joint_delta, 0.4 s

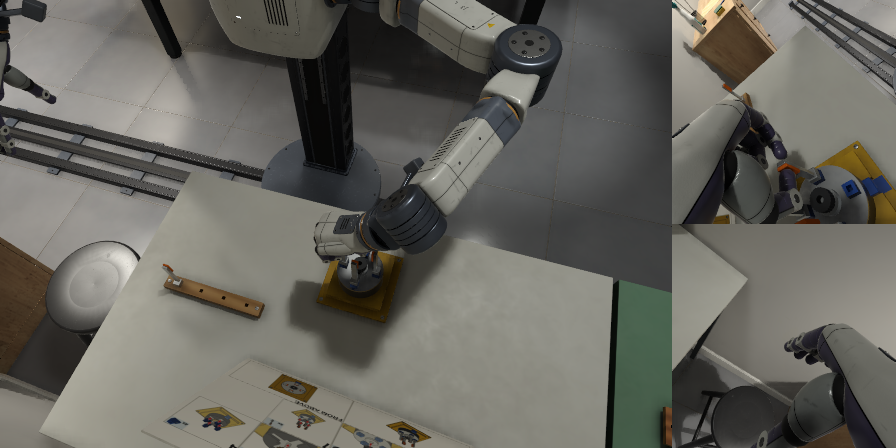R joints 97 58 -70 112 -106 90 -129, 541 -253 291, 0 0 -100, 100 0 0, 96, tips 15 -12 123, 21 106 124, 4 106 125, -13 107 122, -28 104 102. L joints 92 61 -94 82 129 -77 -76, 540 305 134, 0 -4 -100, 3 100 -4, 5, tips 18 -31 107, 19 -58 108, 6 -43 64, -9 -41 58, -21 -39 54. Torso joints 627. Camera 850 448 834, -44 -21 -87, -32 94 -7

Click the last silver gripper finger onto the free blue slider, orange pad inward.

R497501499501498497500500 L517457509496497504547513t499507500i499488500m500500509r500501504l500499504 T502
